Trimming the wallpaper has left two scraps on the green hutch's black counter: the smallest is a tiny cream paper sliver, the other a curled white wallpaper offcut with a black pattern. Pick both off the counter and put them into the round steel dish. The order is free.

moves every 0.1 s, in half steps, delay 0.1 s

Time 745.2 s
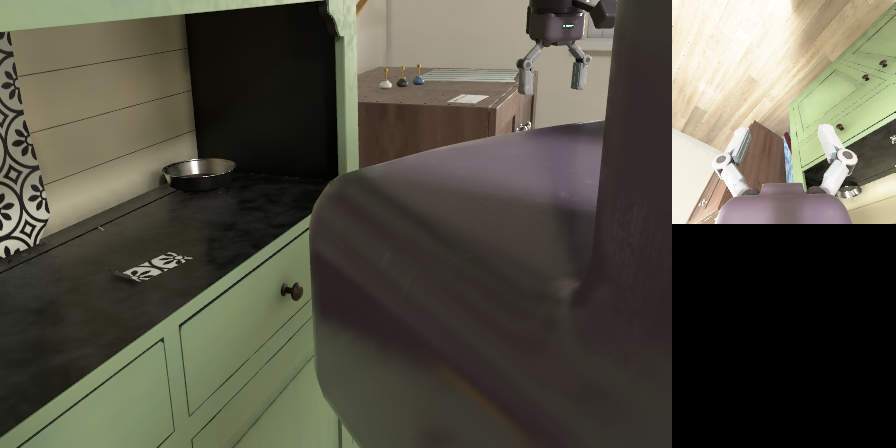C519 R569538478500600500407500462070e566489453

hold
R500502500
R500510500e500510500
R500520500e500520500
R500530500e500530500
R500540500e500538500
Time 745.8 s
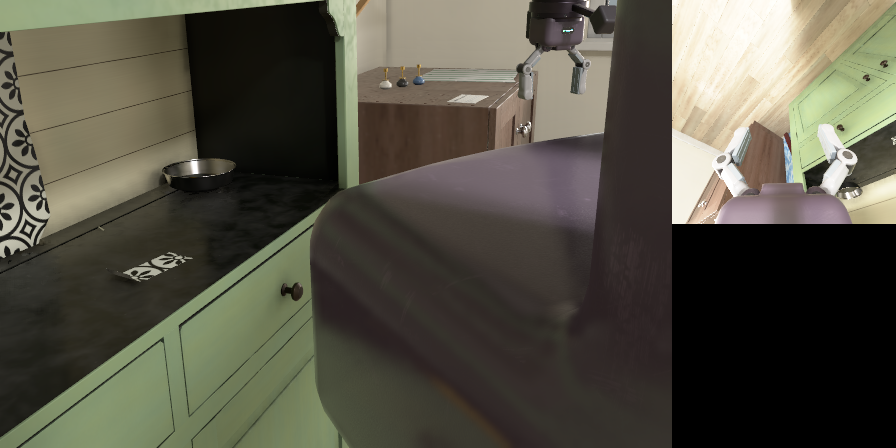C519 R569541478500600500407500462070e566493453

R500548500e500544500
R500556500e500544500
R500558500e500544500
R500556500e500544500
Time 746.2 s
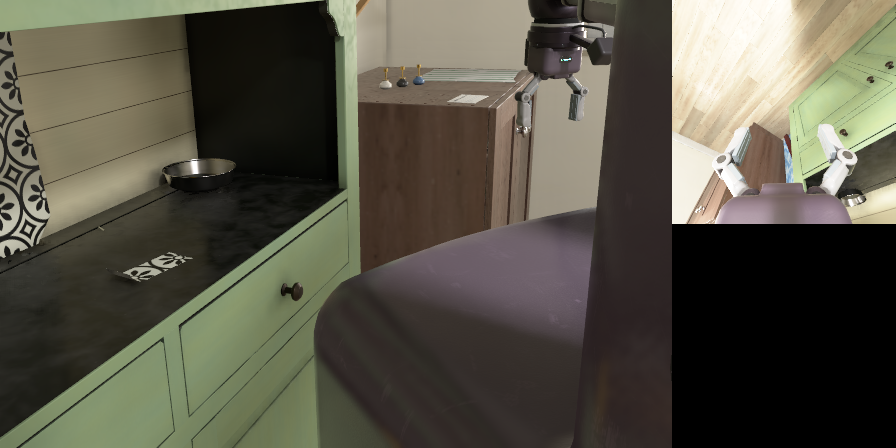C519 R569550478500600500407500462070e566503453

R500558500e500544500
R500556500e500544500
R500556500e500544500
R500558500e500544500
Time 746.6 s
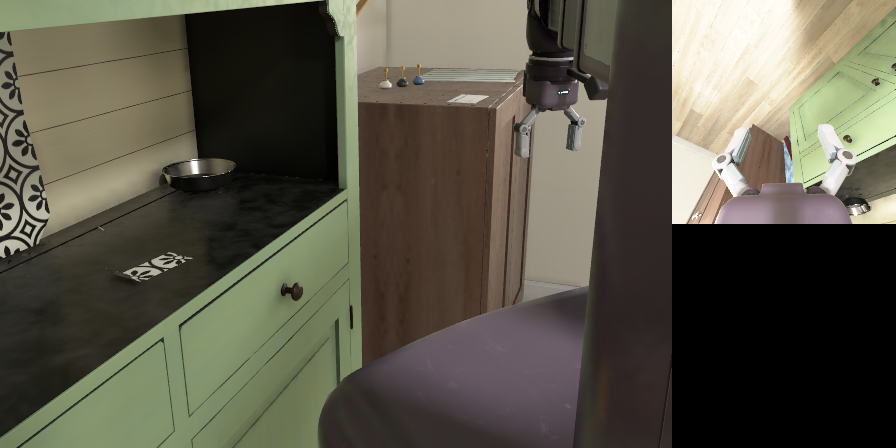C519 R569560478500600500407500462070e567513453

R500558500e500544500
R500558502e500544500
R500556502e500544500
R500558500e500544500
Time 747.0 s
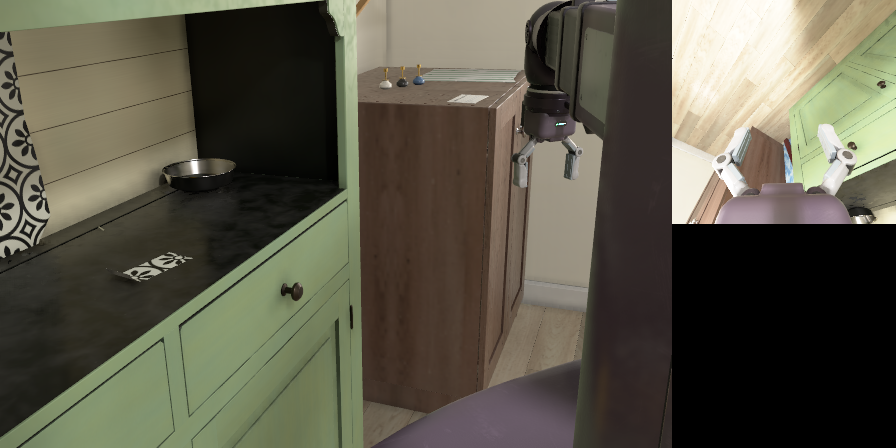C519 R569569478500600500407500462070e567520453

R500556500e500544498
R500556500e500544500
R500558500e500544500
R500558500e500544500
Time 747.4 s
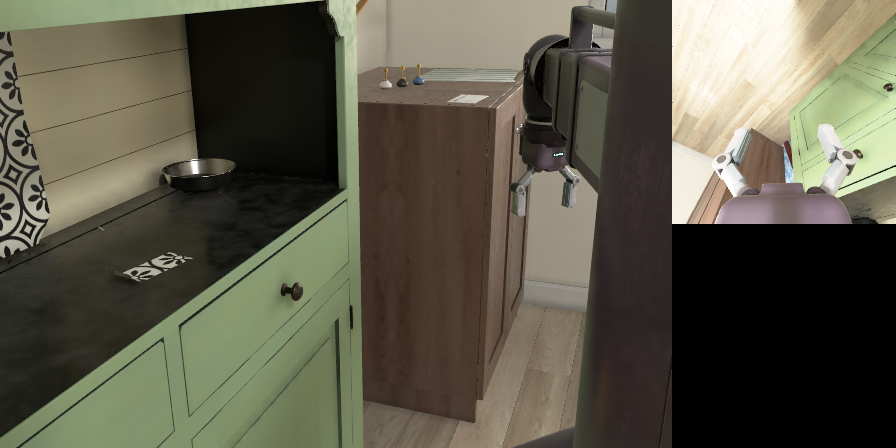C519 R569580478500600500407500462070e567533453

R498558500e500544500
R498556500e500544500
R500550500e500544500
R500542500e500542500
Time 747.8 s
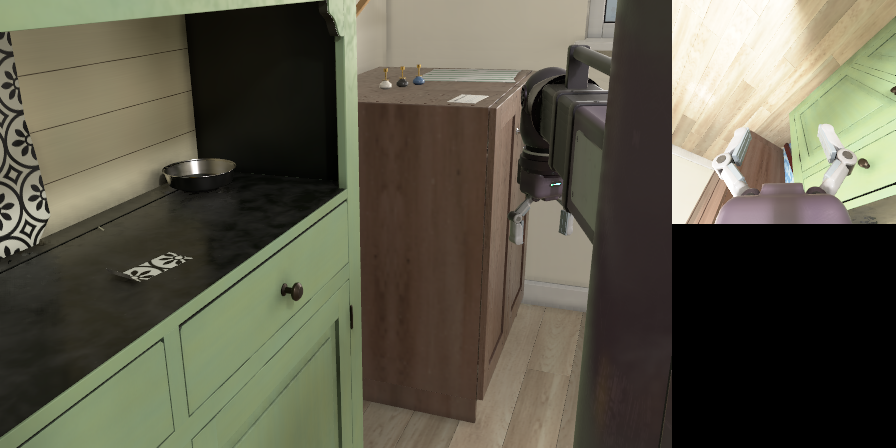C519 R568590478500600500407500462070e566543453

R500528500e500528500
hold
hold
R483498506502494502500
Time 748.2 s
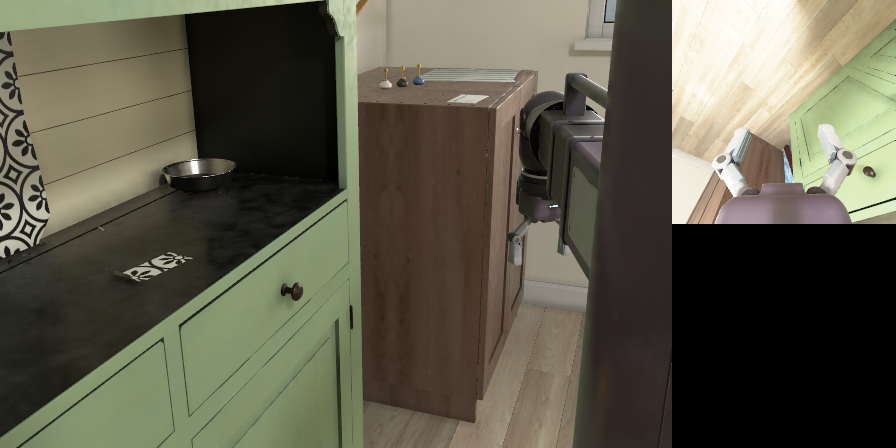C519 R568595478500600500407500462070e566546453

R462500513507488503500
R435500523511480506500
R412498530516472507500
R393498536518466506500
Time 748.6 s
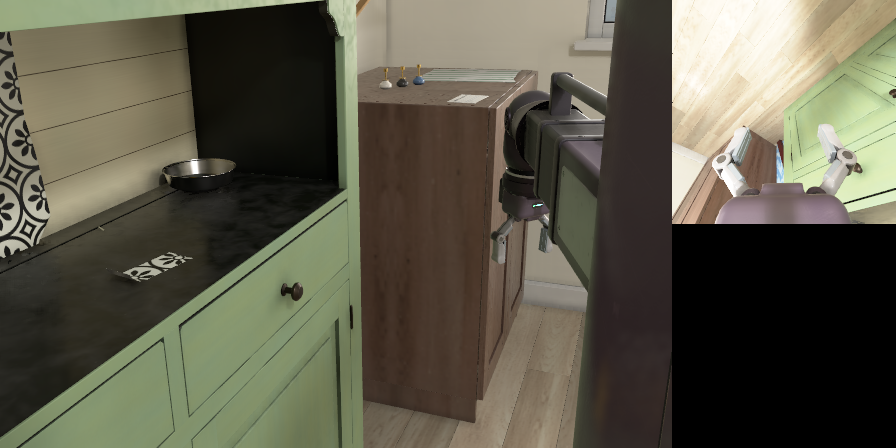C519 R561595481498600505411500454070e561546454

R382496540522464505500
R377494544524462505500
R377492544523460503500
R377490544523462501500
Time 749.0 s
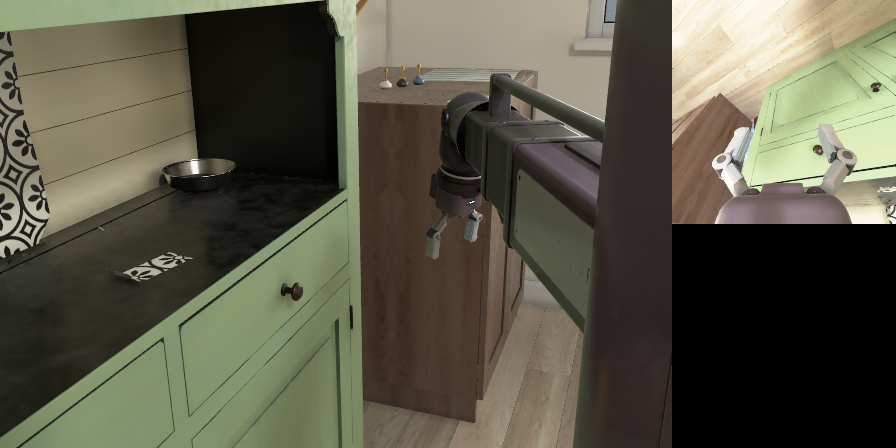C519 R532594491490598520429507430070e538546456

R377490544523462501500
R376488542522462499500
R376488542522464497500
R377488544522464497500
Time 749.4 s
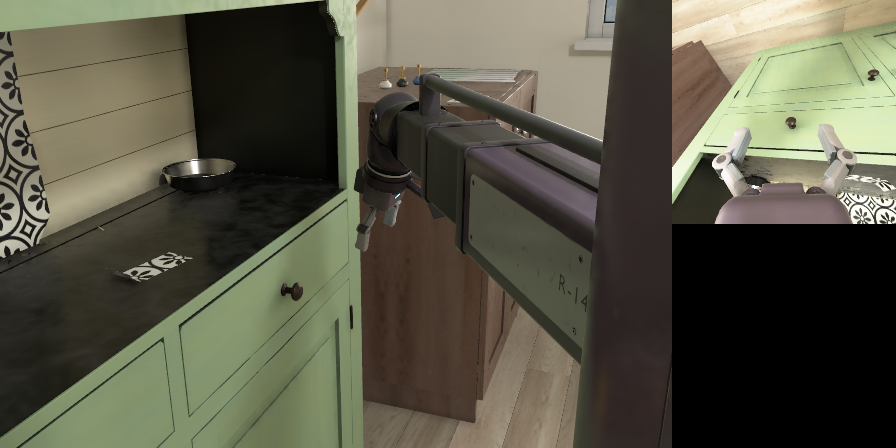C519 R506592500484593532451521415070e517546460

R377488546521464495500
R377488544521464493500
R377488544521464491500
R377488544520466489500
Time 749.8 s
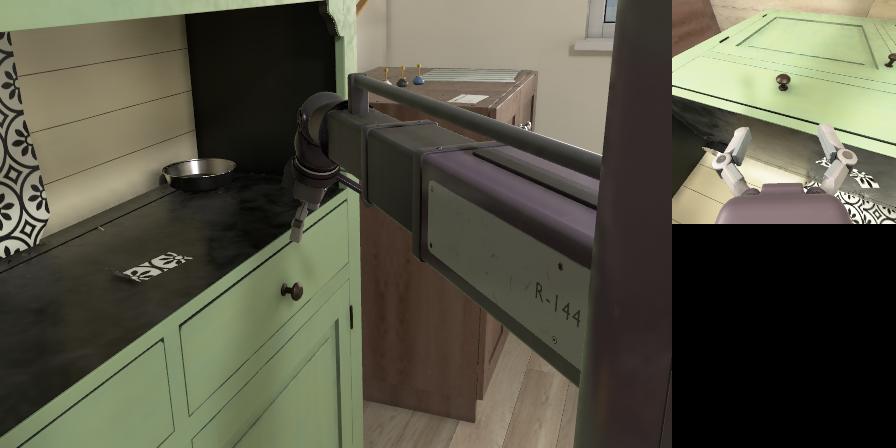C519 R482590508479589540473534410070e501546465

R377490544518466490497
R378492543516466488500
R379492545515466486500
R379494545515468484500
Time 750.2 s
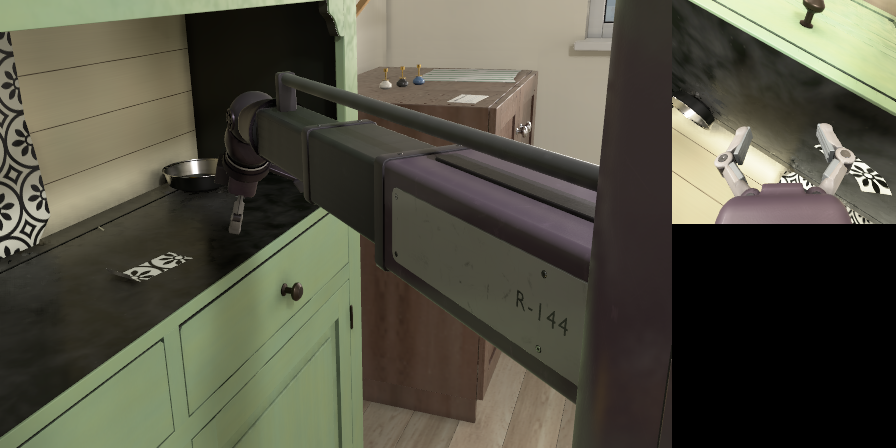C519 R452588519475585546503549413067e473546475

R378496543513468483500
R380500543507468484500
R386502542505468485500
R398504537501470485500
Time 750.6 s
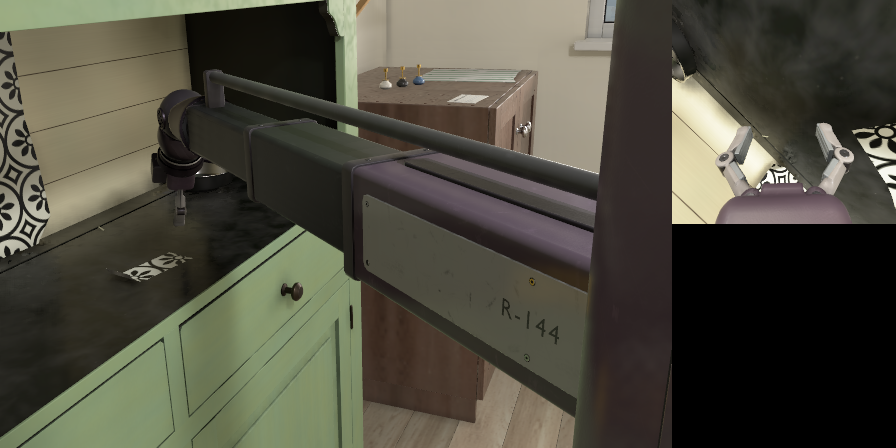C519 R426588528474585547530553420067e449546486

R409504532499474488500
R426506529498480490500
R439506522497482495500
R454504516497486497500
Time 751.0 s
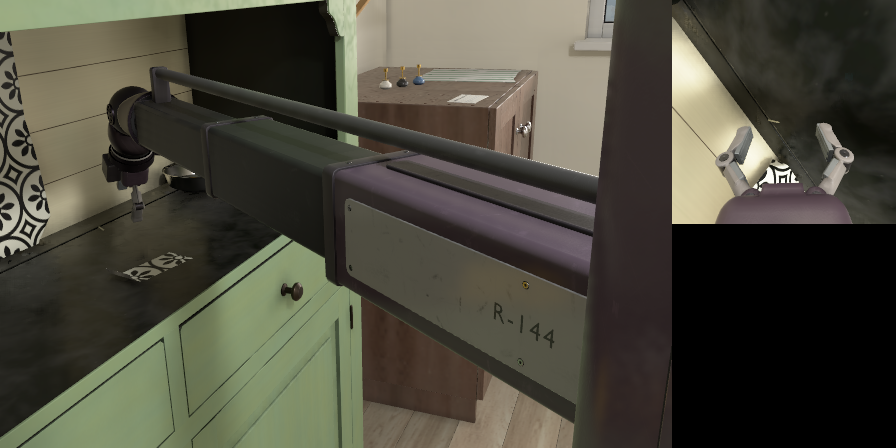C519 R409589535474587542547549427067e436546493

R470502511497490497500
R485500505
hold
hold
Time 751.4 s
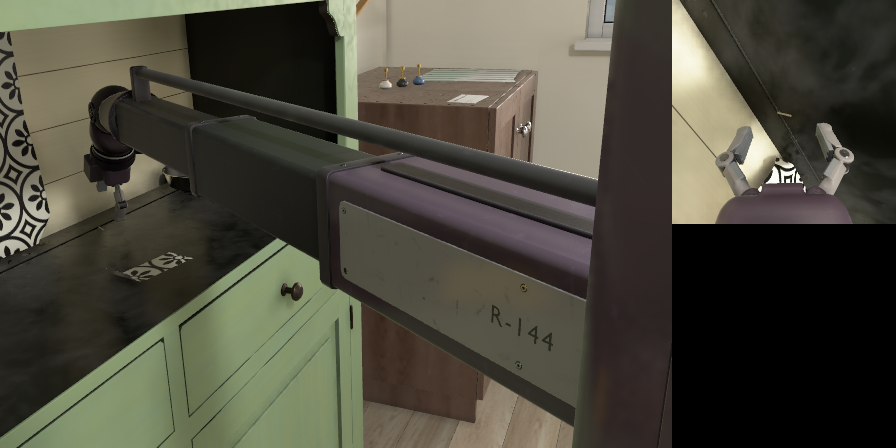C519 R401589537473588538554547430067e429546498

R498502502495500497496
R497508503490500494487
R491514504485500489500
R489518505478500484484
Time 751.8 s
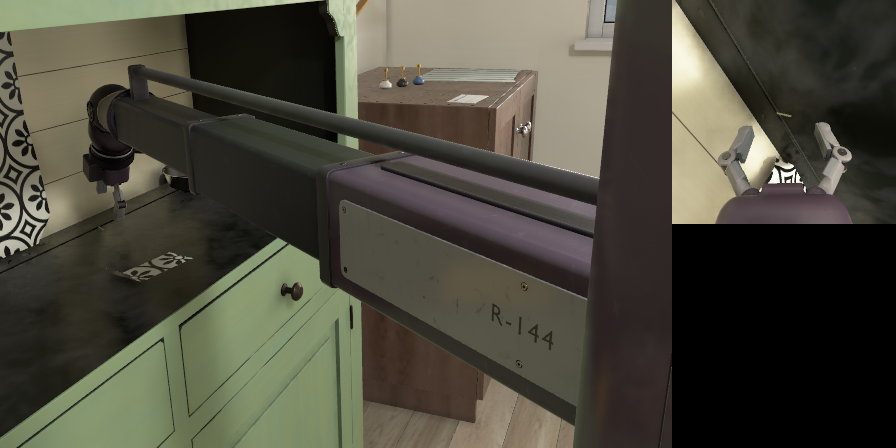C519 R401591537476591534555542428056e427546501

R485518507473500481500
R483516508473500481487
R485512507474500483500
R487508507476500485491
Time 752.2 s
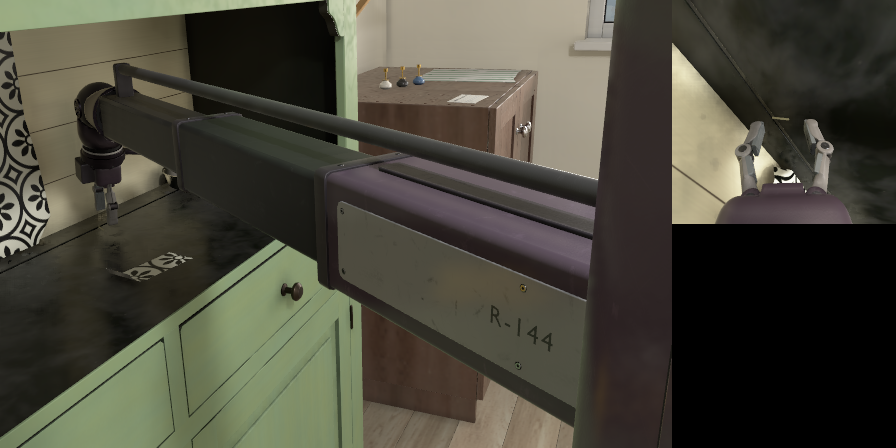C519 R398594539489598516559520422037e417546512

R489504506480500486500
R491502504485500489497
R494500501488500492500
R496500501492500493500
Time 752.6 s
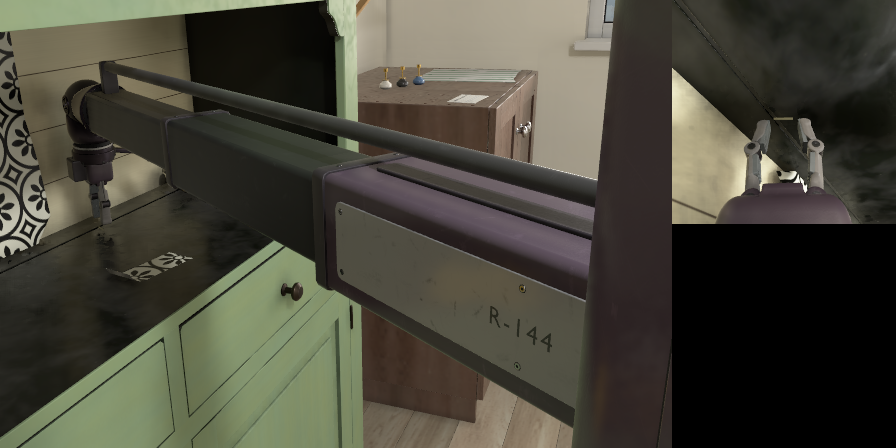C519 R396595540498600503560504420029e412546519

hold
hold
hold
hold
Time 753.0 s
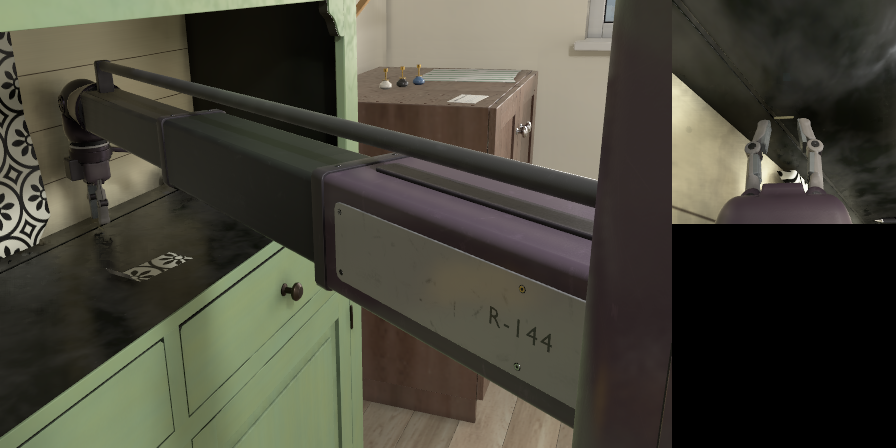C519 R395595540500600501560500420029e410546520

hold
R500508500498500500500e500508502
R500518500e500520502
R500524500e500524500
R500516500e500516500
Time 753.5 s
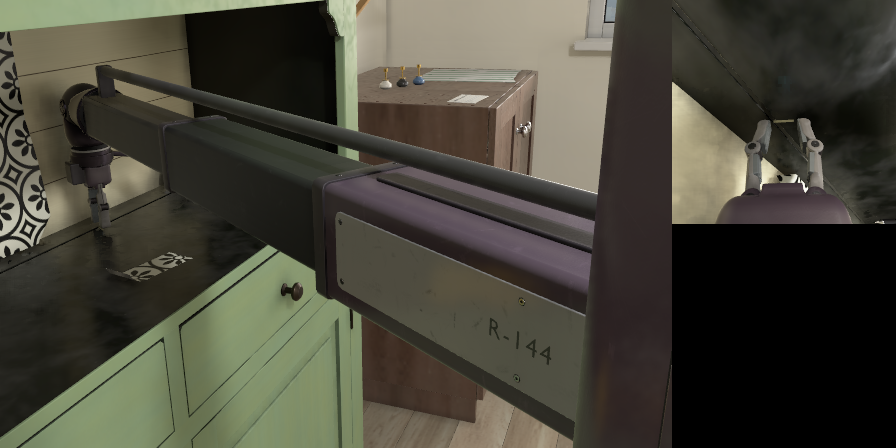C519 R395598540500600500560500420029e411549520

hold
hold
R500502502500500500490
R500502500500500500490
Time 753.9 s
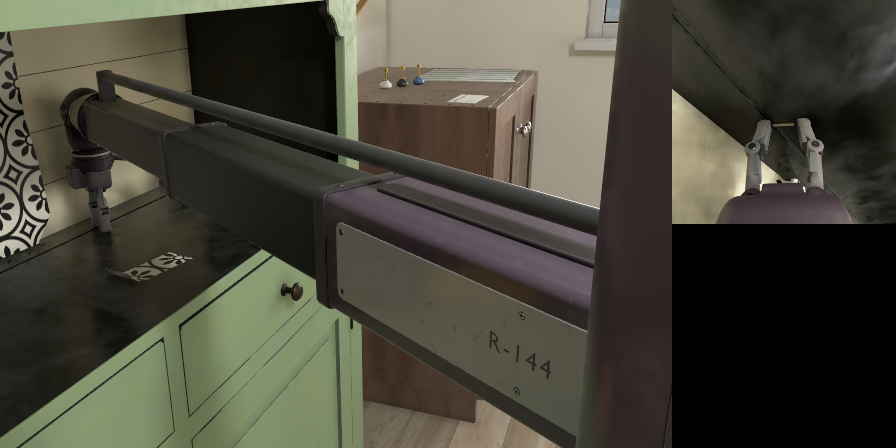C519 R395599540500600500560500420029e411550520

R500502500500500500490
R498502502500500500476
hold
hold
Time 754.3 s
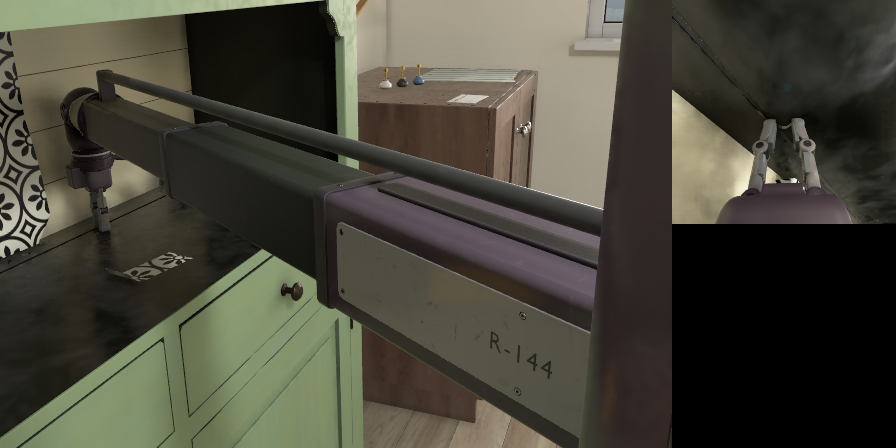C519 R395599540500600500560500420007e410550520

hold
hold
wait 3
R500500500
R500492500e500490500
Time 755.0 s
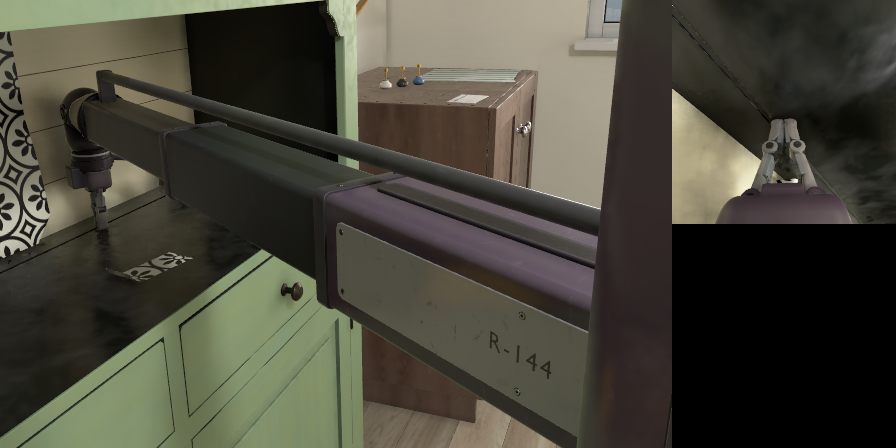C519 R395599540500600500560500420001e410550520

R500482500e500480500
R502478500e500480500
hold
hold
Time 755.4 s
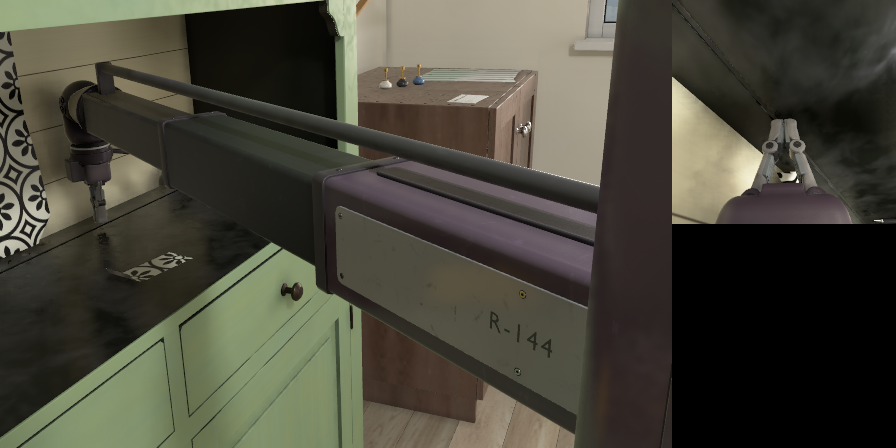C519 R395595540500600500560500420001e411547520

hold
hold
hold
R503498503507498503500
R506498509513494505500
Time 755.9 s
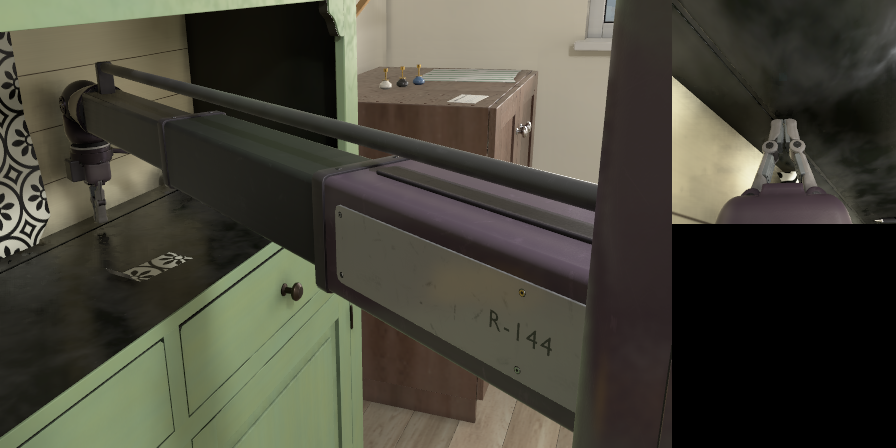C519 R396596541499600502561502421001e411547519

R514496515522490507500
R517494523529488510500
R523488532537484510500
R529480539543480511500
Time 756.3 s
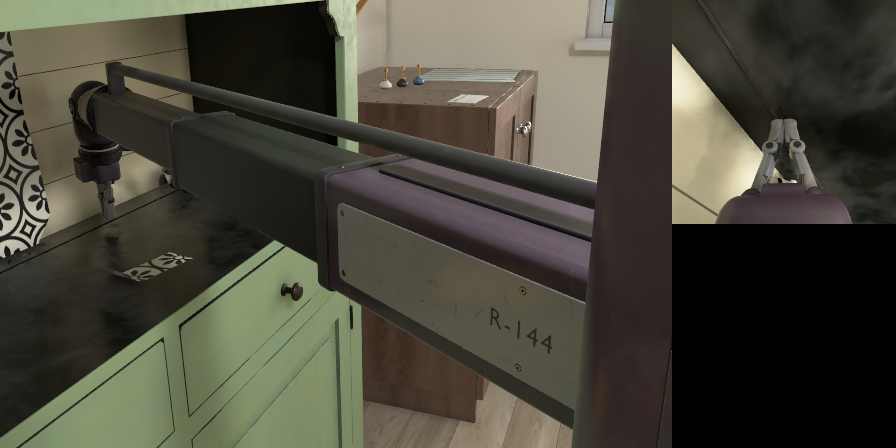C519 R398595545493598518566518427001e416547516

R532474544547476508500
R536470549546474506500
R541466556545474500500
R545466566542472495500
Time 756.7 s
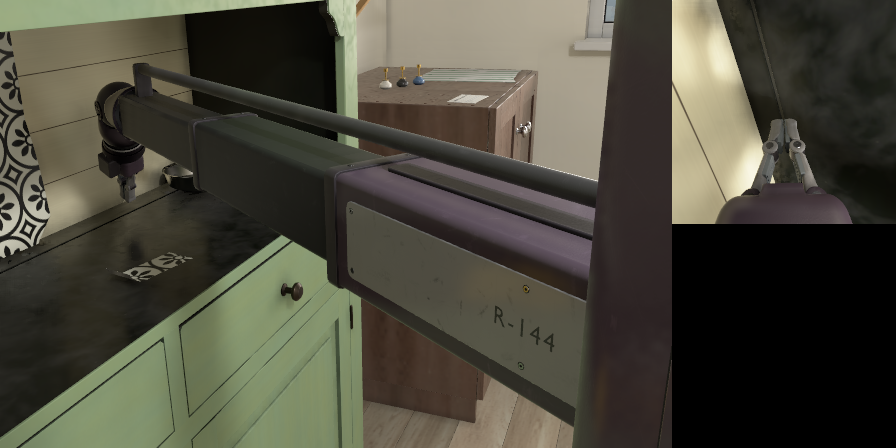C519 R407588556481584550577544454001e430547511

R552472579532466487500
R559482591524462478500
R558492594519464473500
R554496588516468472500
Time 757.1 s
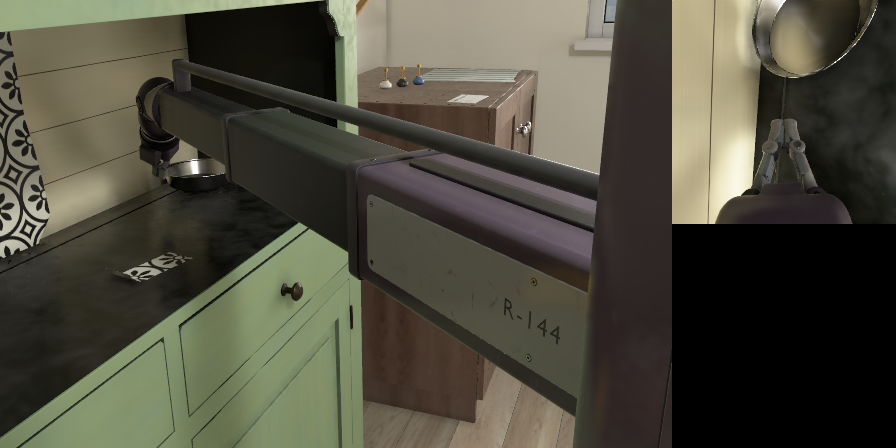C519 R419584575478577560591538485001e442547523

R548496577514472472500
R541496567511476475500
R534496554510480479500
R528496541508484482500
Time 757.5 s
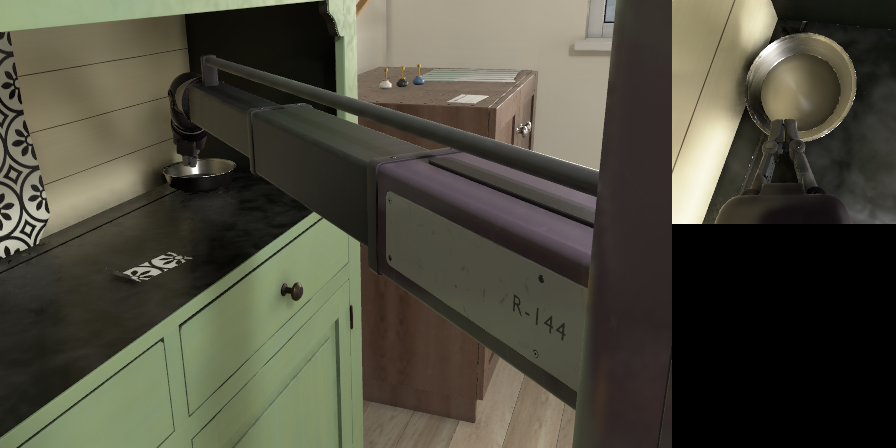C519 R428584590480575563598521505001e449547536

R519496531507490486500
R513496522504494491500
R508498510503496495500
hold
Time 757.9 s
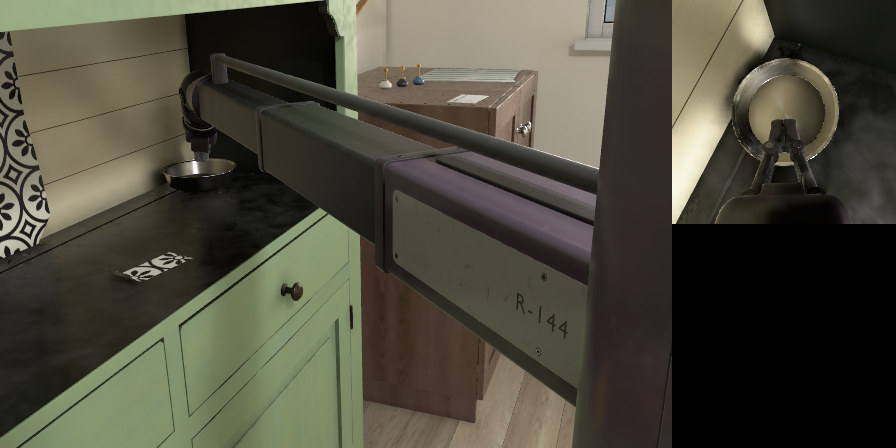C519 R431583594482574564598514512001e451547540

R500498500
hold
R500502500
R500510500e500510500
R500526500e500526500
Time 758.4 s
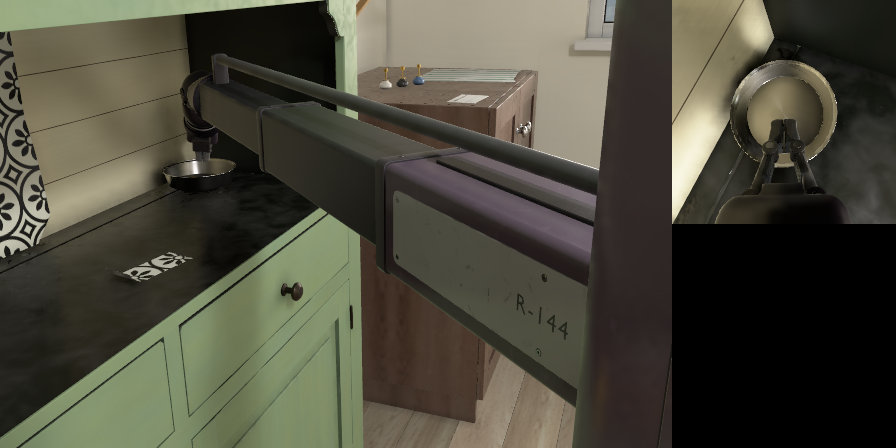C519 R431583595482574565598513512001e451547540

R500540500e500538500
R500542500e500542500
R500532500e500532500
R500516500e500516500
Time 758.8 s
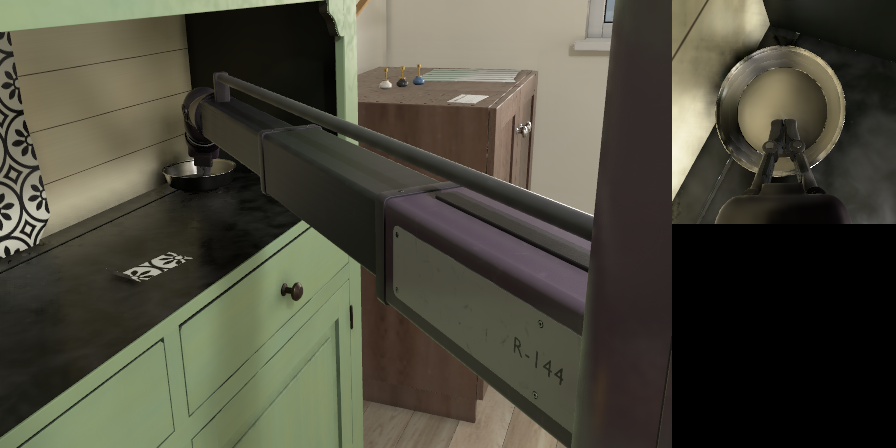C519 R431592595482574565598513512001e451556540

hold
hold
hold
hold
R500500500500500500510
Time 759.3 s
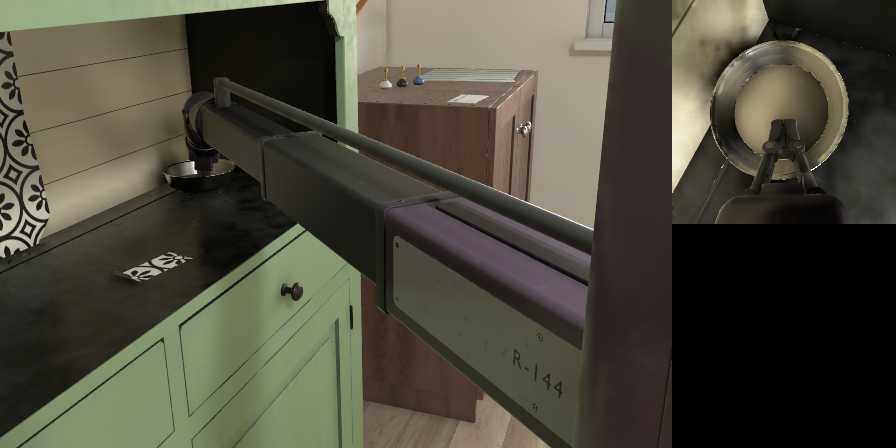C519 R431592595482574565598513512001e451556540

R500500500500500500507
hold
hold
R500500500500500500509
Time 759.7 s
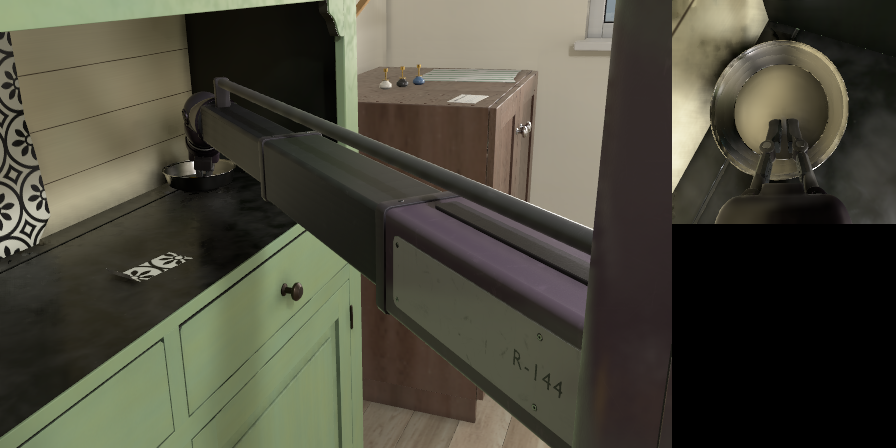C519 R431592595482574565598513512005e451556540

hold
hold
hold
hold
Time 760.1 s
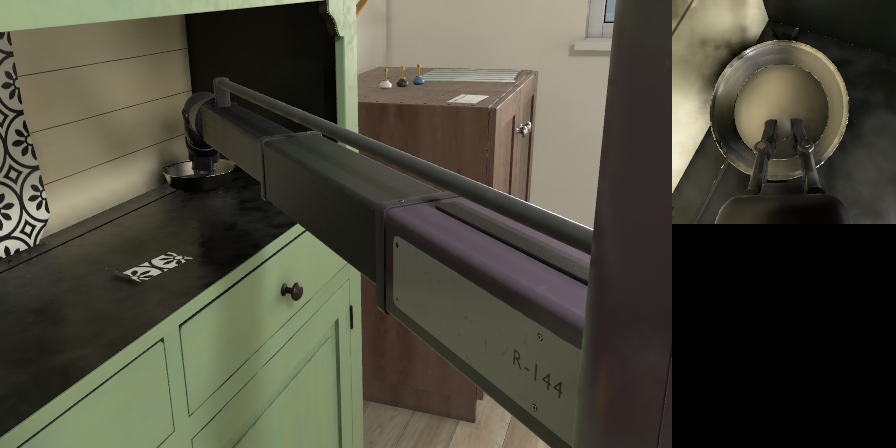C519 R431592595482574565598513512014e451556540

hold
hold
hold
hold
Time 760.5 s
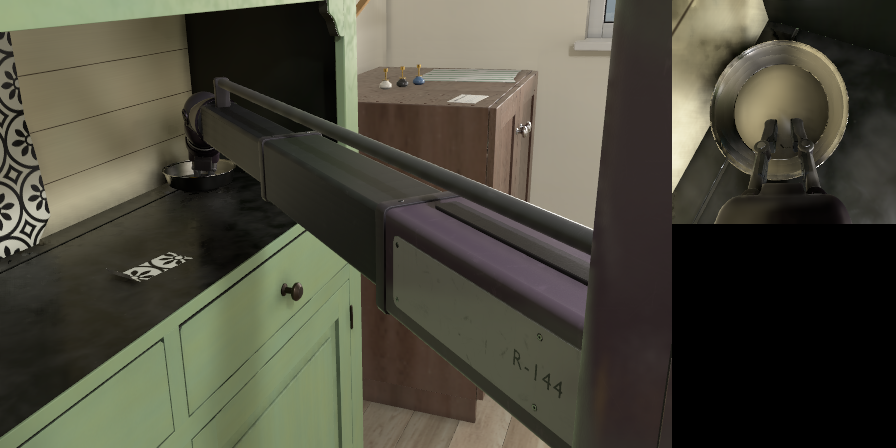C519 R431592595482574565598513512014e451556540

hold
hold
hold
R500496500
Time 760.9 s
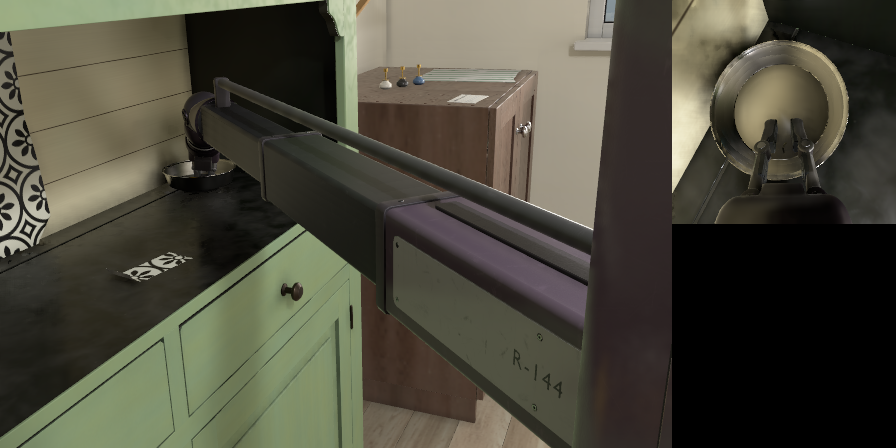C519 R431592595482574565598513512014e451556540

R500484500e500484500
R500468500e500468500
R500456500e502460498
R500454500e500456500
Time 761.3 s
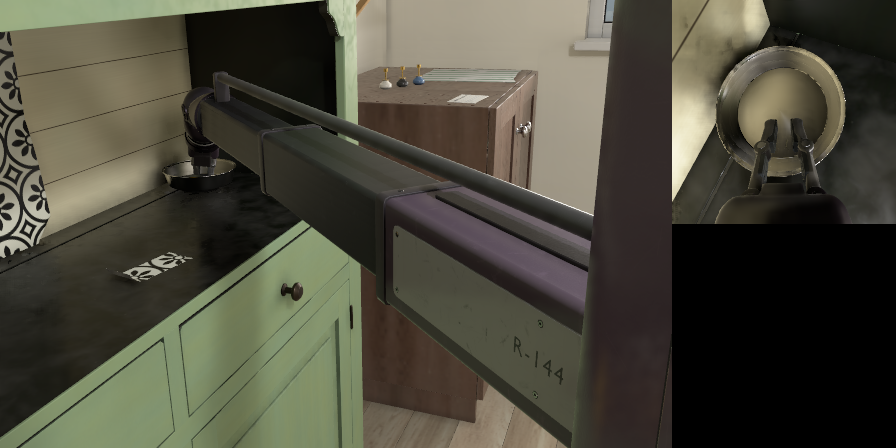C519 R431589595482574565598513512014e451553540

R500464500e500464500
Re500482500
hold
R500502500
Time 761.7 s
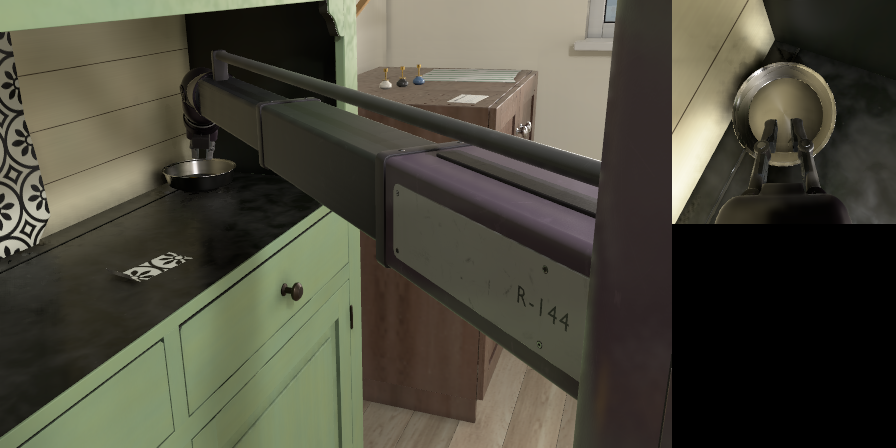C519 R431582595482574565598513512014e451546540

hold
hold
R499502486497502497500
R497506468496506493500
R496506446494510491500
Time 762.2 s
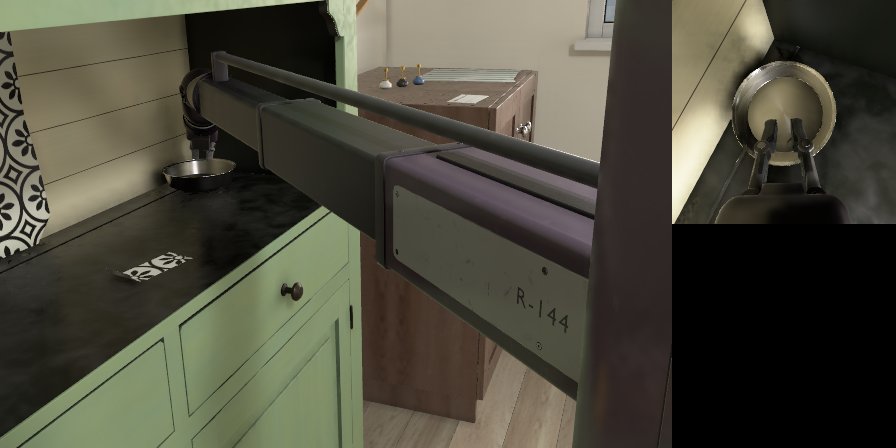C519 R431582594483575564599512511014e451546540

R496506427494512491500
R494506407495514495500
R494504397496514499500
R495502393496512501500
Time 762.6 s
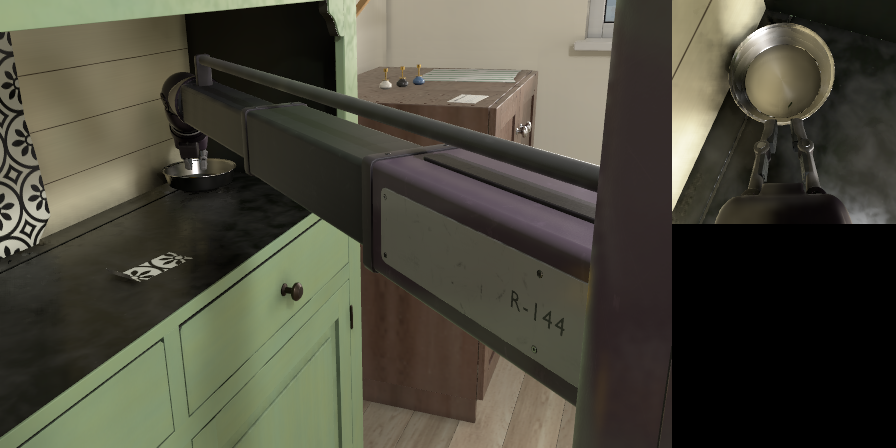C519 R430584576494578562600507501014e445546520

R493502393497512503500
R495502395497512505500
R493502395497512503503
R495502395496514501500
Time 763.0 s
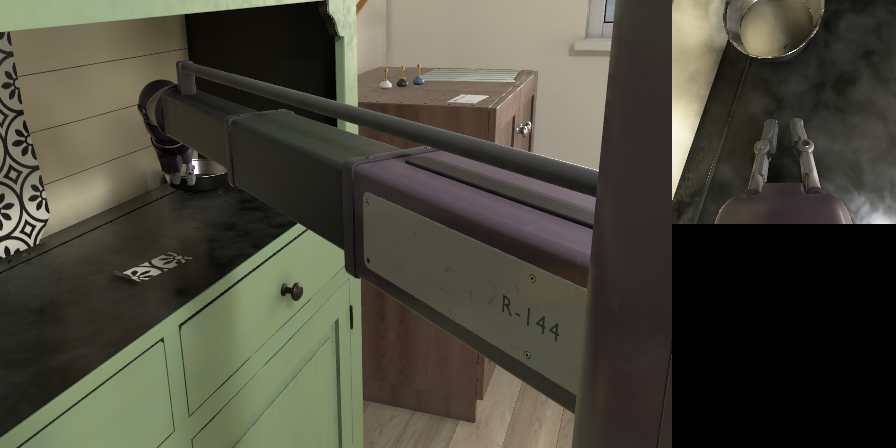C519 R429584552497579561599510492014e443546498

R493502393498514498505
R493502393498514498500
R493502395495514497503
R493502395495514497500
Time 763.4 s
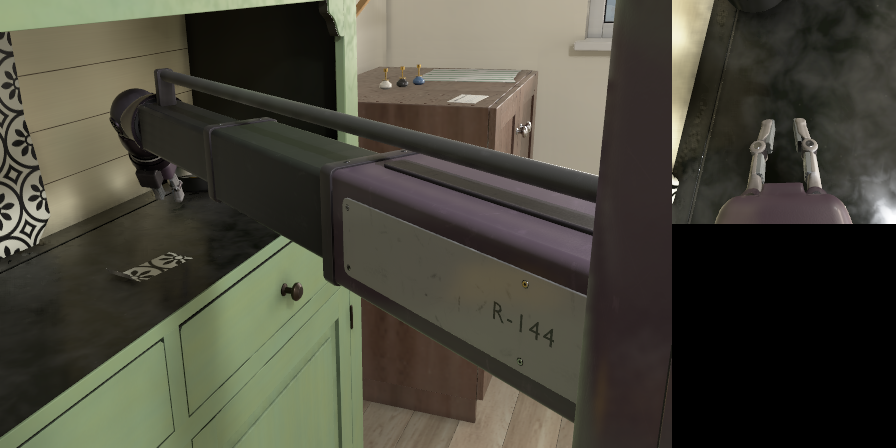C519 R427585532503580560598509483021e441546482

R493502393497516495503
R496502397497516495500
R492502401497514495503
R493502411499512494500
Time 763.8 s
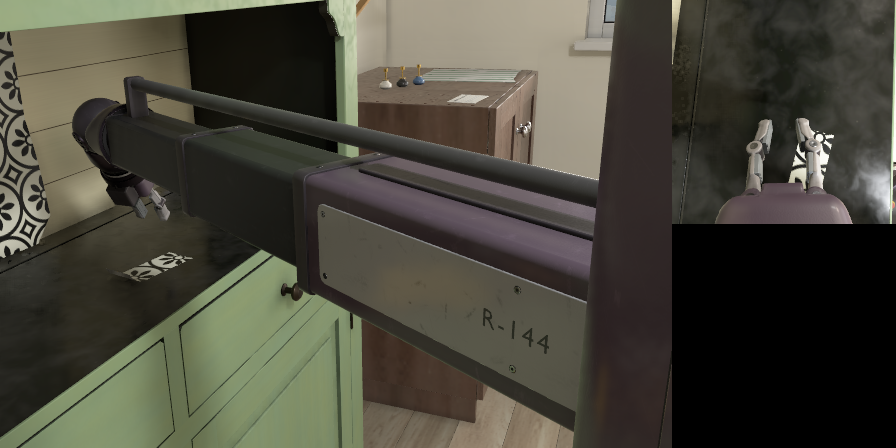C519 R426585506513581557595505470028e435546457

R495500421499512494500
R496500435497510497500
R497500449497508497500
R498500462499506496500
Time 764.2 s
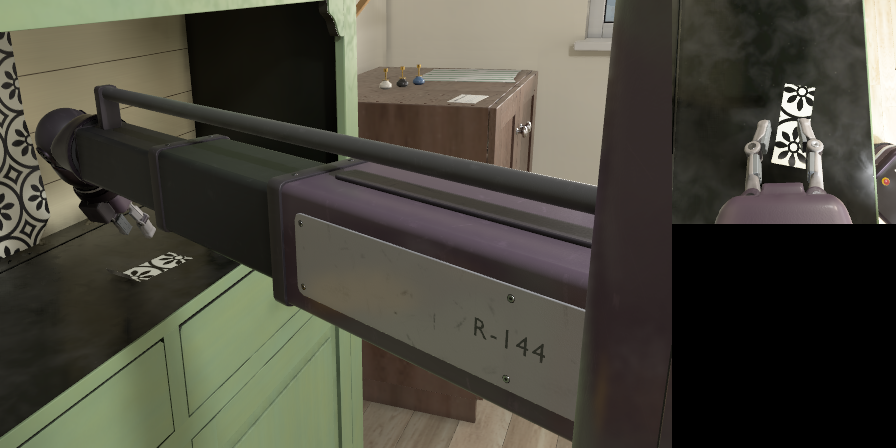C519 R425585491520581555593502463029e433546446

R498500474
R499500486500502498500
hold
hold
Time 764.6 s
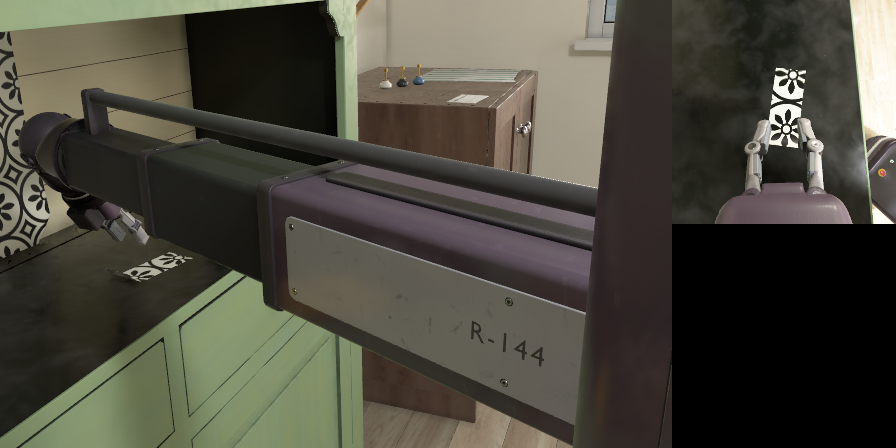C519 R424585485523581554592500460029e431546441

hold
hold
R500510500e500512500
R500528500e500528500
R500542500e500540500
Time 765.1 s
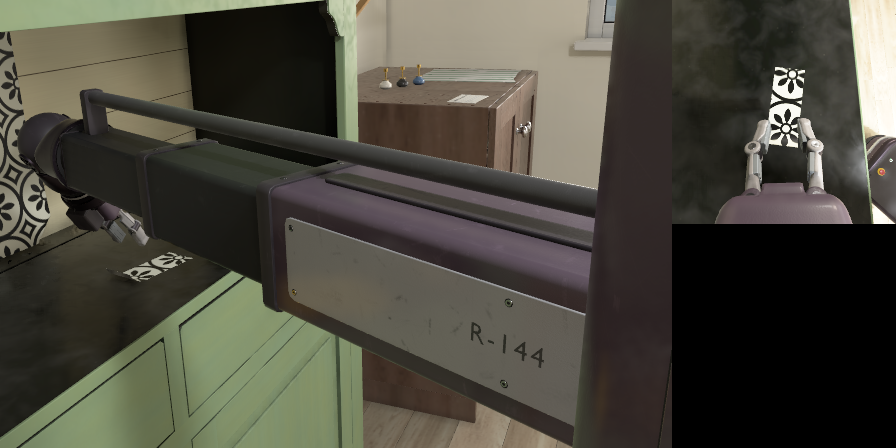C519 R424586485524581554592500460029e431546441

R500544500e500544500
R500534500e500534500
R500518500e500518500
hold
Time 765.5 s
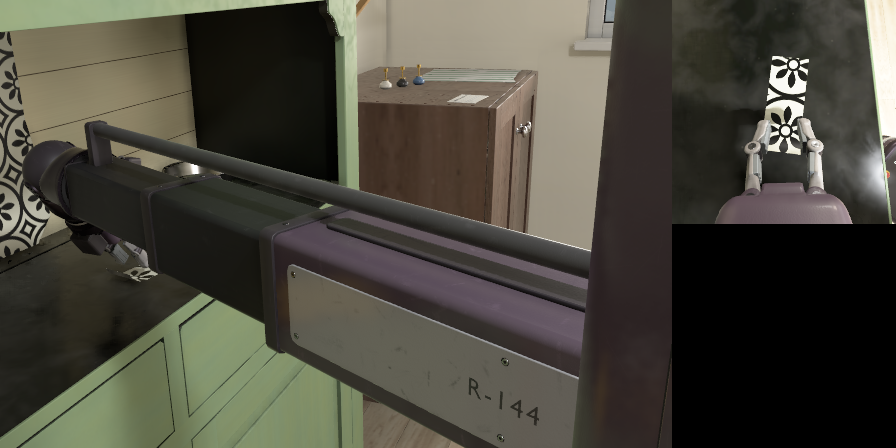C519 R424595485524581554592500460029e431556441

hold
R500502502497500503500
R500506502495500503500
R501508504491500504500
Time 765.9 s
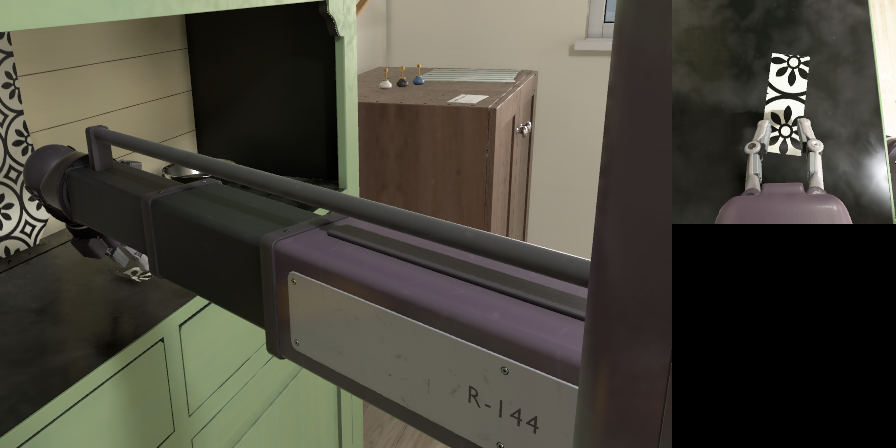C519 R424595485523582553592500460029e431556442

R502510502489500505500
R503510503489500505500
R502510502491500504500
R500508502493500504500
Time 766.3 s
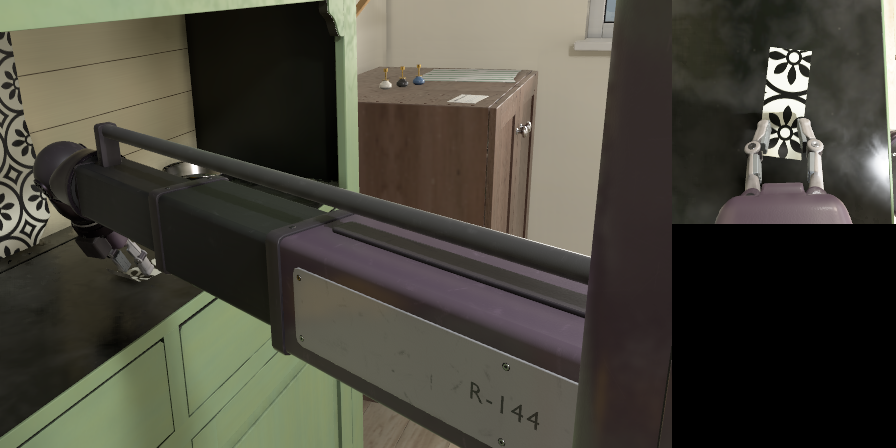C519 R425598486520586546592500460029e433555446

R500504502494500501500
R500504502498500500490
R500504500498500500490
R500504500498500500490
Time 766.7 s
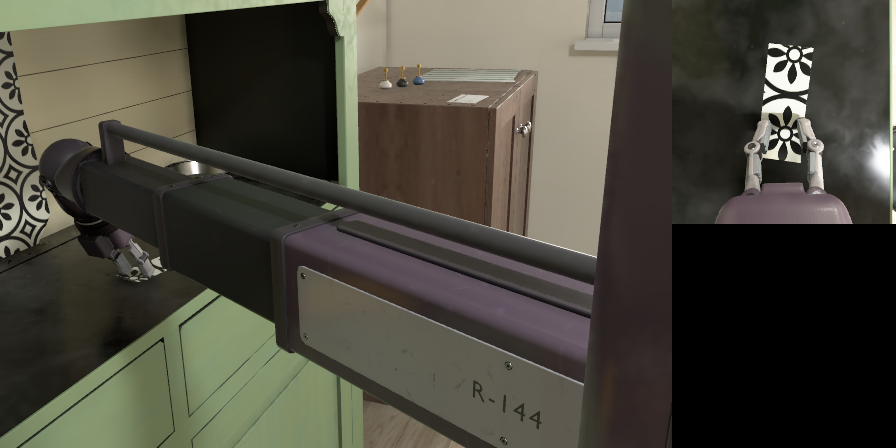C519 R425598486519588544592500460028e433555446

R500504502498500500490
R501504504498500500490
R501504504498500500490
R501506504498500498492
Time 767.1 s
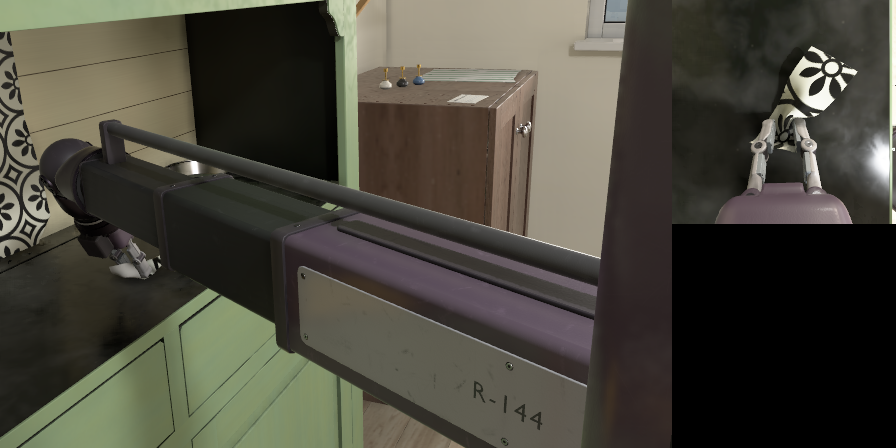C519 R425598486518588544592501461014e433555446

R501506504498502498493
R501504504500502498495
hold
R500504502498500500500
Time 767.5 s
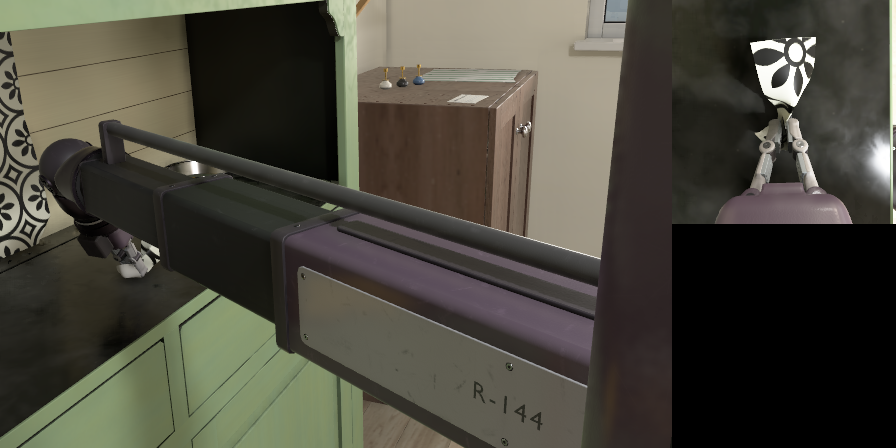C519 R425598486519588544592500460004e433555446

hold
hold
hold
hold
